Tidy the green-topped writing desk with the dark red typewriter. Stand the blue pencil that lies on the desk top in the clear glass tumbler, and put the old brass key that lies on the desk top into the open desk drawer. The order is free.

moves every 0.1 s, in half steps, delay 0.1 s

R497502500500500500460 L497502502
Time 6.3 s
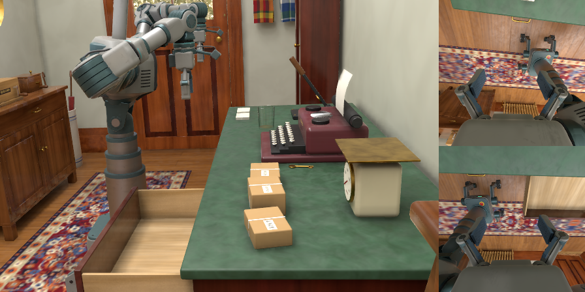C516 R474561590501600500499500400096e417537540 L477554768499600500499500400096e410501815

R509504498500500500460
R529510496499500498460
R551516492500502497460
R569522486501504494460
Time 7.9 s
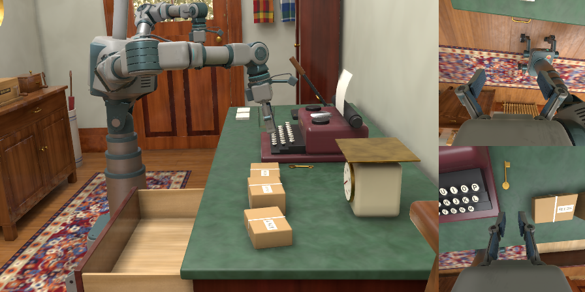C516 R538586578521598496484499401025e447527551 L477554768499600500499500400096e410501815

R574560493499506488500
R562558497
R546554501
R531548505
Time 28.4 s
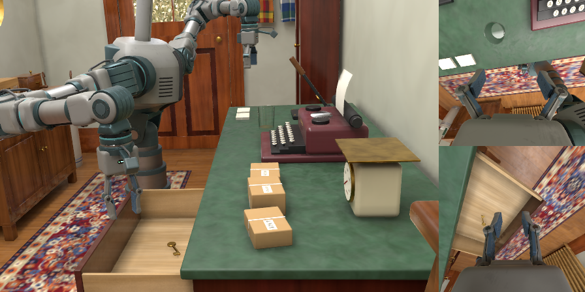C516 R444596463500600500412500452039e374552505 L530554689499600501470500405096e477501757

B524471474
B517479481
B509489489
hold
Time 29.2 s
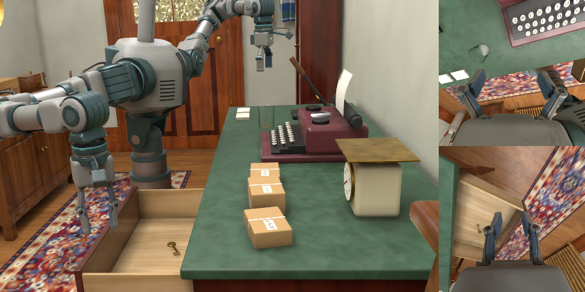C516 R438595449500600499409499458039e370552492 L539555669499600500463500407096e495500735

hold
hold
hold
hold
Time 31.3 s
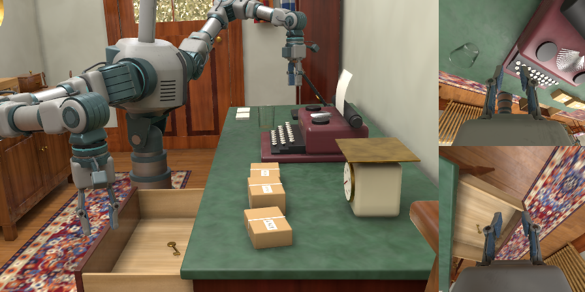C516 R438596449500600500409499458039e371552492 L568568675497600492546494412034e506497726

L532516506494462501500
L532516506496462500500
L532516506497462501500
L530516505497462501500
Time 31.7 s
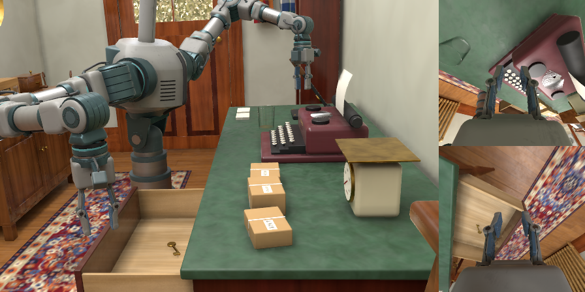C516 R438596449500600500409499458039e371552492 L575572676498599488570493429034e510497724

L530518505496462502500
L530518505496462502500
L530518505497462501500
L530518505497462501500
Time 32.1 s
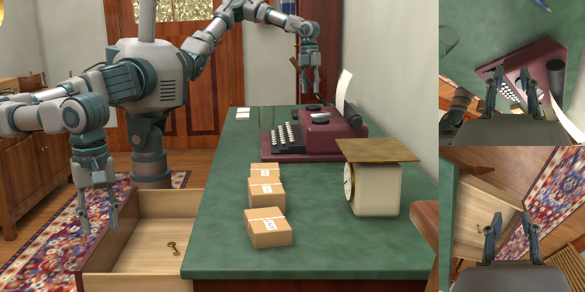C516 R438596449500600500409499458039e371552492 L582577677499599486587494452034e514498721

L530518505496462500500
L530518505497462501500
L530518505496462502500
L530520505496462502500
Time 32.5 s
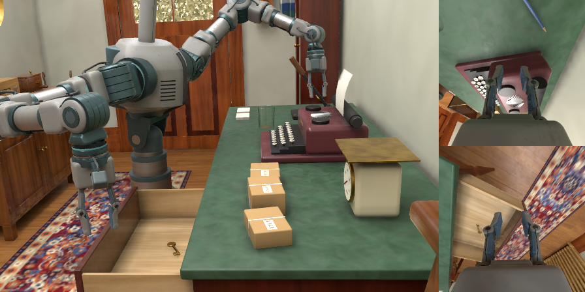C516 R438596449500600500409499458039e371552492 L590581679502599484598494479034e519498718

L527522506497462501500
L527520506497462501500
L528520504496462500500
L528522504496462500500
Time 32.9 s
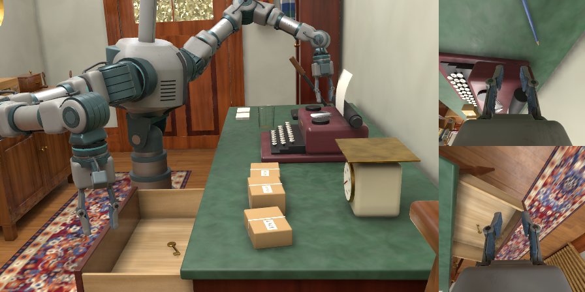C516 R438596449500600500409499458039e371552492 L597586680505598483600496508034e523500714

L527524506496462502500
L527524506496462502500
L528528504497462501500
L530534505497462501500
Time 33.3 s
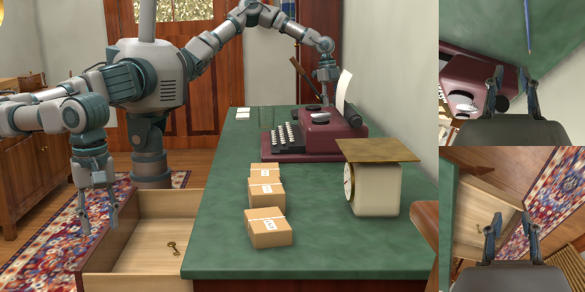C516 R438596449500600500409499458039e371552492 L604592682508598482593499536034e528503710

L536546507497470501500
L541556507497480501500
L532558506498490499500
L519552503
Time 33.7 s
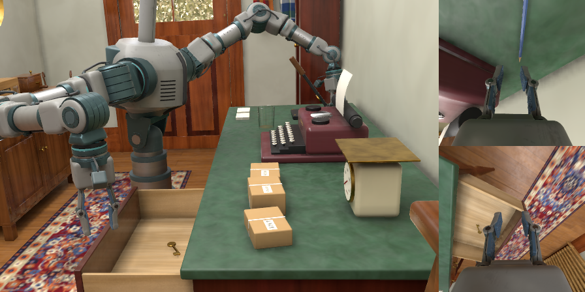C516 R437596449500600500409500458039e371552492 L612602683511598482583501556034e535510705

L507536500
L501522498
L496510500
hold
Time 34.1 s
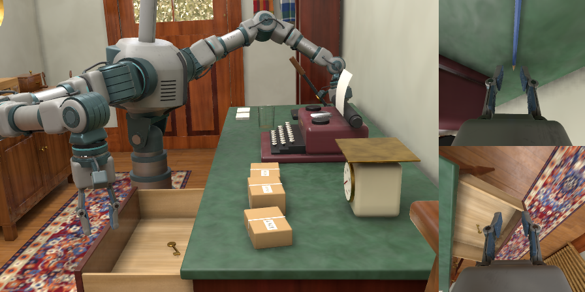C516 R438596449500600500409499458039e370552492 L615611684511598482582501557034e539516704

hold
hold
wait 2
L495494497
L493492496
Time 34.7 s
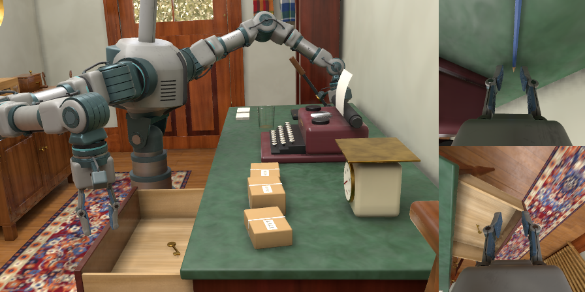C516 R438596449500600500409500458039e370552492 L615611684512598482582500557034e539516704

hold
hold
L496498500
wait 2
L496500502500498500500
L495504504
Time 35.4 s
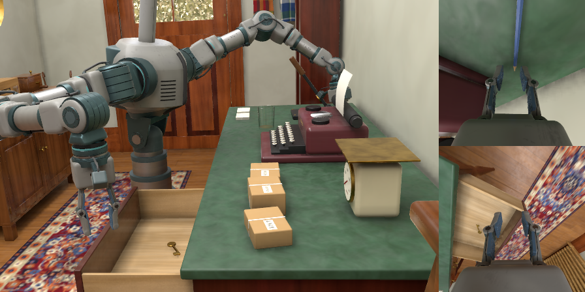C516 R438596449500600500409499458039e370552492 L615611684512598482582500557034e539516704

L497506505
L497506505
L495504504
L494504506503500499500
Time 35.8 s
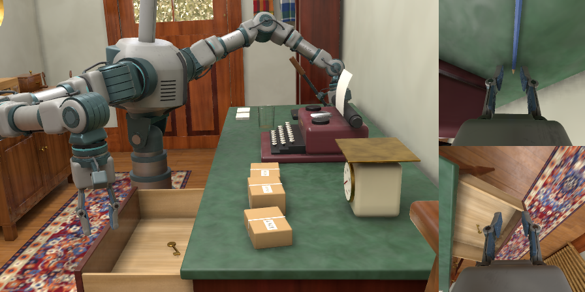C516 R438596449500600500409500458039e370552492 L615613685512598482582501557034e539517704

L494506506
L495506504500498500500
L496506502
L497508501
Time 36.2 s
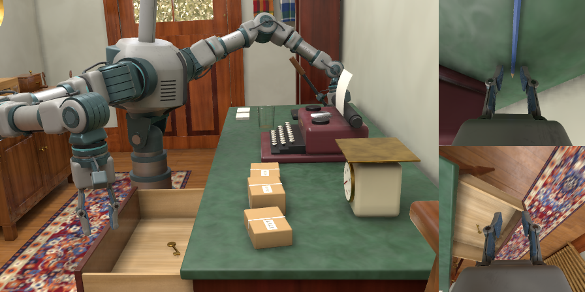C516 R438596449500600500409500458039e370552492 L615614686512598483582500558034e540518705

L496496500
hold
L497498498
hold
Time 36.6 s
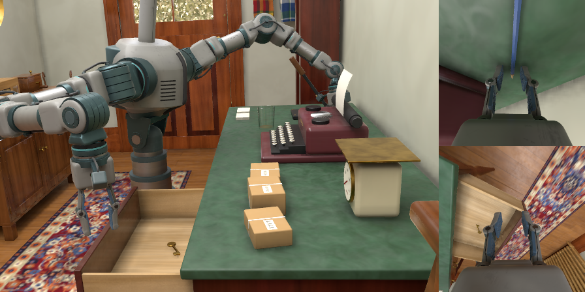C516 R438596449500600500409499458039e370552492 L615615687512598483581500558034e540518705

hold
hold
L497496498
L497496498501500498466
hold
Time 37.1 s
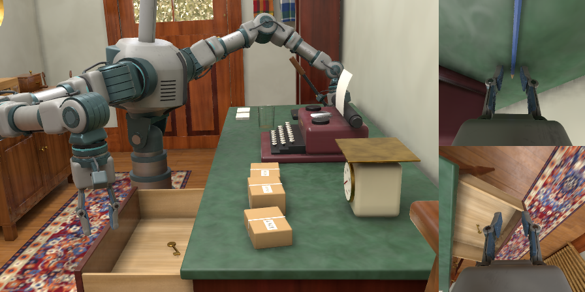C516 R438596449500600500409499458039e370552492 L615615686512598483581500558034e540518705

hold
hold
hold
hold
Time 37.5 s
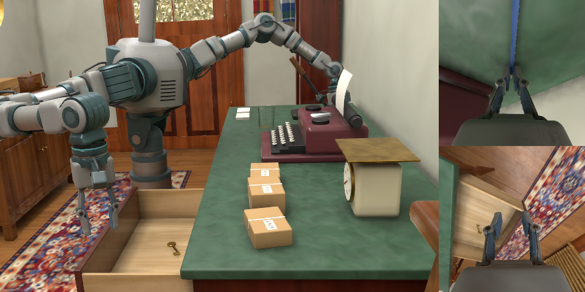C516 R438596449500600500409500458039e370552492 L615614686512598483581500558006e540518704

hold
hold
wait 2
L497498501
hold
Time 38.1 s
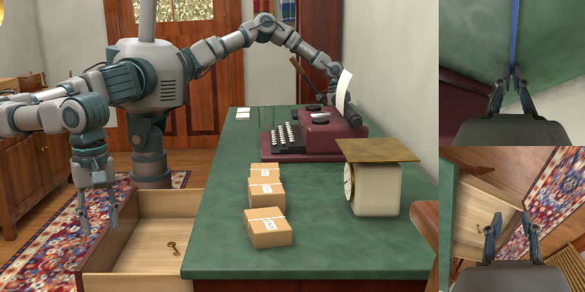C516 R438596449500600500409500458039e370552492 L615614686512598483581500558006e540518704

hold
hold
L501476498
L505450496500502500500
L506422494499504502500
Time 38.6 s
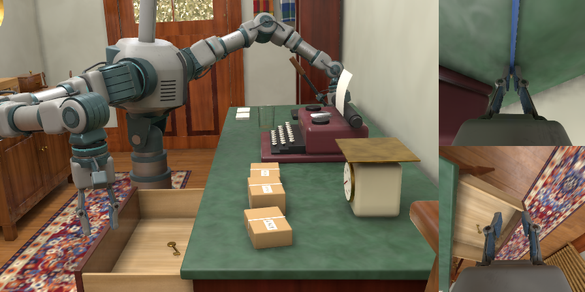C516 R438596449500600500409499458039e370552492 L615613687512598483581500558006e539517705

L503406495
L494394501499504502500
L486390507499506502500
L475390517498508503500
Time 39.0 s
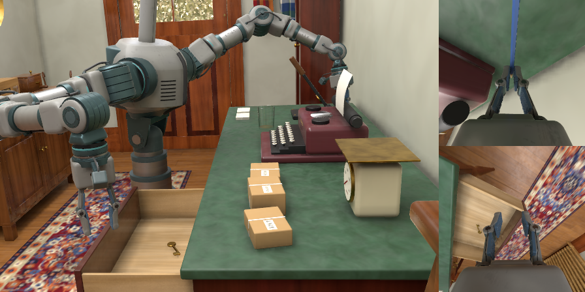C516 R438596449500600500409499458039e370552492 L616595686511598482583501556006e535510705

L463394524497510505500
L450400530494512506500
L437410535491512506500
L425420539487514506500
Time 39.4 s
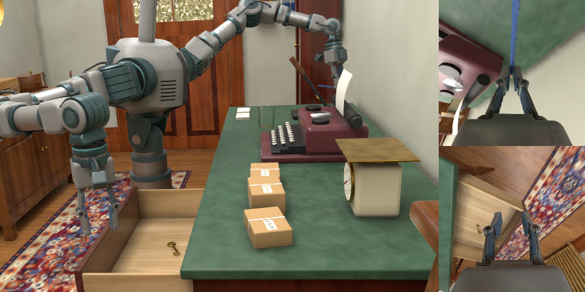C516 R438596449500600500409500458039e370552492 L610573691508597478587504550006e526502712

L414432542482518505500
L405450544476518504500
L402464541472516503500e436538573
L403478535467516503500e438552570
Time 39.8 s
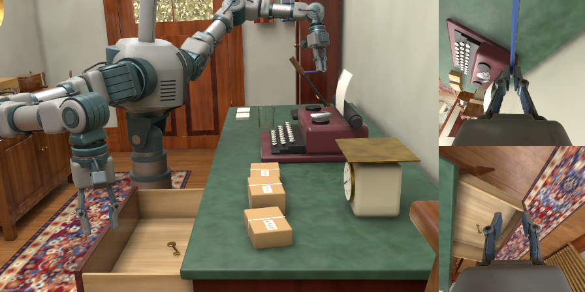C516 R438596449500600500409500458039e371552492 L593559699503593464592512538006e510502728

L408488529467514500500e439554561
L415498521466512497500e440550549
L420504513466510494500e440540538
L427506506464508493500e444528528
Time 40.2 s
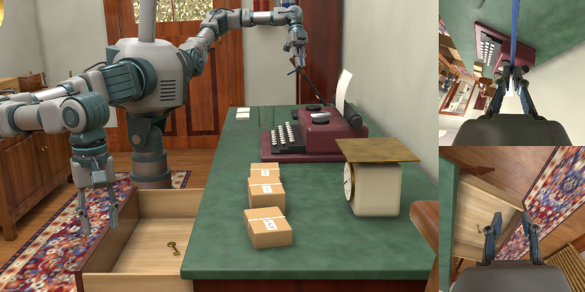C516 R438596449500600500409500458039e371552492 L575556704500581442595518525006e493512742

L432506502465506492500e448520521
L438506500464504489500e451518516
L443506496464502489500e456520512
L449506494465502487500e462522511
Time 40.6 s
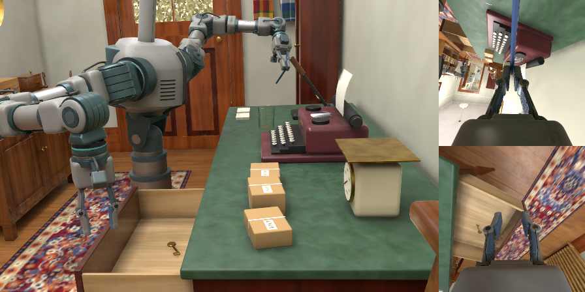C516 R437596449500600500409500458039e371552492 L561558705502563422597516516006e477515747

L453506491465500484500e465524511
L456506491465498484500
L459506490465496484500
L464506489468496487500
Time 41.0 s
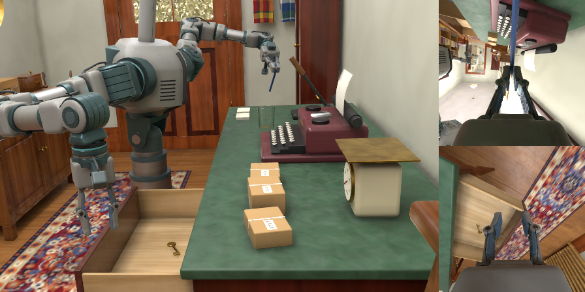C516 R438596449500600500409500458039e371552492 L551559703508539408599509513006e466519749

L469506489473496487500
L476508489479496489500
L481508493482496491500
L487510494487498494500
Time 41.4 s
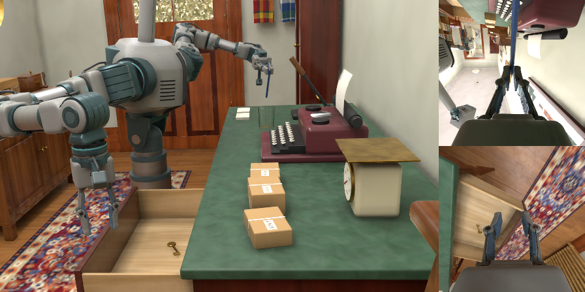C516 R438596449500600500409500458039e371552492 L545560701514518403599503515006e459524750

L489510495493500496500
L493508496
hold
hold
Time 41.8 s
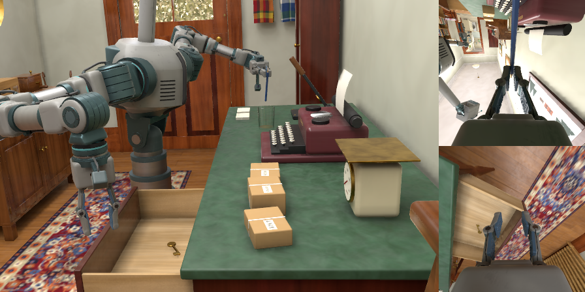C516 R438596449500600500409500458039e371552492 L543563700515511402599500516006e458526751

hold
L498510499
L497524498
L497542498500498500500
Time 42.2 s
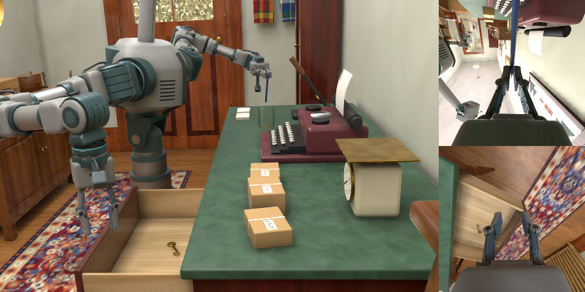C516 R438596449500600500409500458039e371552492 L544564700515511402599500516006e458527751

L498554499
L498560499
L498558499
L498552499
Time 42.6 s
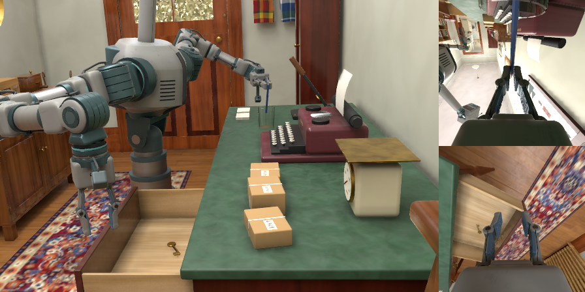C516 R438596449500600500409500458039e371552492 L544576700516510402599501516006e462530752

L497542498
L497532498
L497520501
L497508498
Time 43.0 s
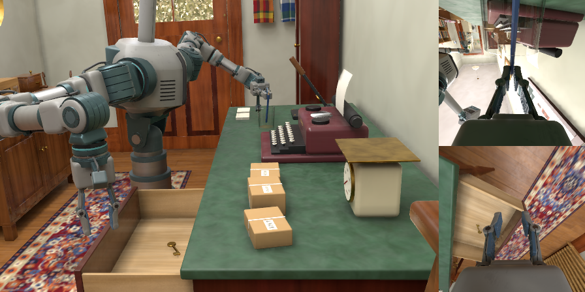C516 R438596449500600500409500458039e371552492 L544585699516511402599501516006e466533752

L497500498
hold
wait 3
L497500498
L497504498
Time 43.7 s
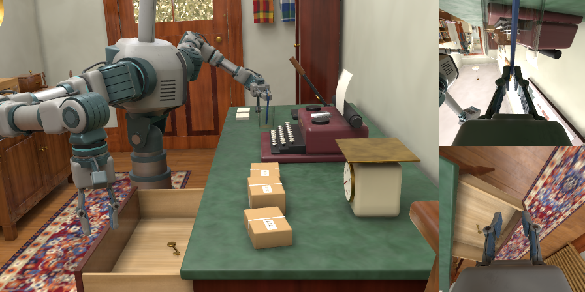C516 R438596449500600500409500458039e371552492 L544586699516511402599501516006e466533752

L498506499
L498508499
L497510498
L497510498
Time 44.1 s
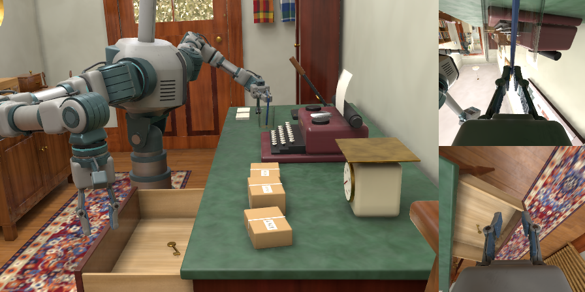C516 R438596449500600500409500458039e371552492 L544588699516511402599501516006e467534752

L497498498
L497496501
hold
L497498501
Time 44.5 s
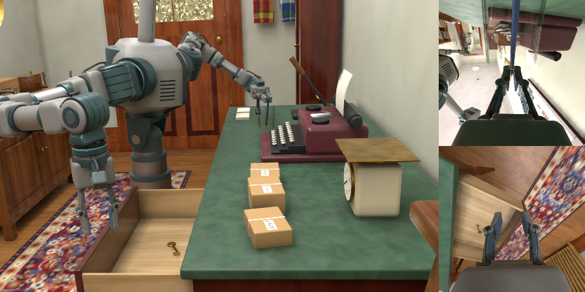C516 R438596449500600500409499458039e371552492 L544588699516511402599501516006e467534752

hold
hold
L498498499500500500531
hold
hold
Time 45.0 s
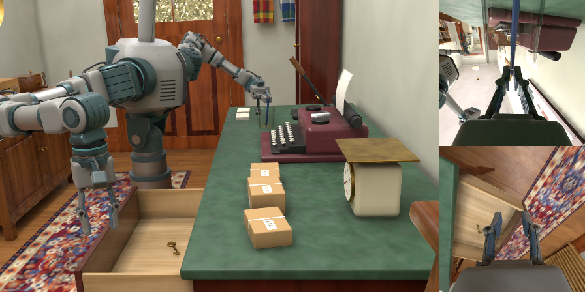C516 R438596449500600500409500458039e371552492 L544588699516511402599501516009e467534752

hold
hold
hold
hold
L496494507
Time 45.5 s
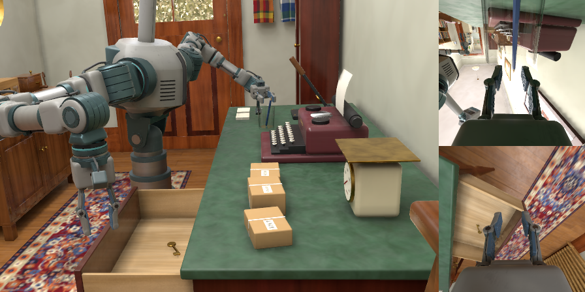C516 R438596449500600500409500458039e371552492 L544588699516511402599501516037e467534752

L493490519
L491478537
L487466553
L485452564498500499500
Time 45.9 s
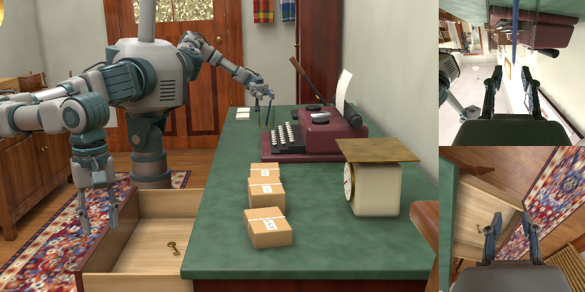C516 R438596449500600500409500458039e371552492 L543585705516511402599501517038e466533752

L484438568
L487436565
L489442555
L489454538
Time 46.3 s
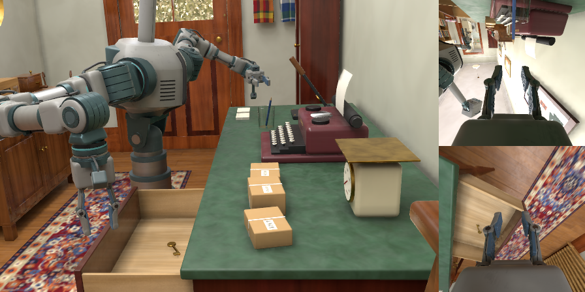C516 R437596449500600500409500458039e371552492 L540573720517511402599501517037e461529751

L493466526
L494480513
hold
hold
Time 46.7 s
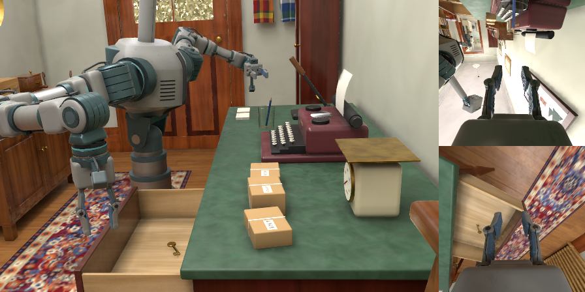C516 R438596449500600500409500458039e371552492 L539567725516511402599501517037e460528751

hold
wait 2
L499498497
hold
hold
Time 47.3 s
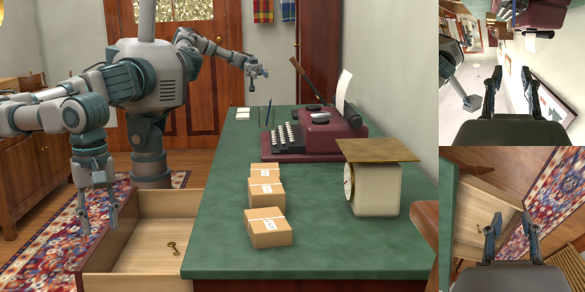C516 R438596449500600500409500458039e371552492 L540567725516510402599501516037e460528751

hold
hold
hold
hold
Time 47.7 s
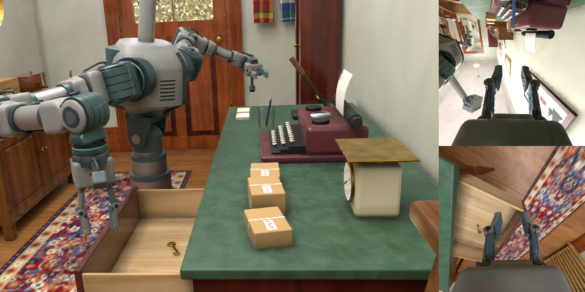C516 R438596449500600500409500458039e371552492 L540567725516510402599501516038e460528751

hold
hold
hold
hold
